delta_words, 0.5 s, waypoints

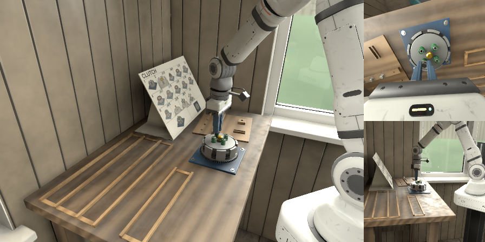R 132 403 768, 0 100 0, -54 0 -84, 12. Base. Camera 507, 0 44 90, 100 -1 0

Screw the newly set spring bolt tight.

R right 0 cw 14 open 15 B500500500
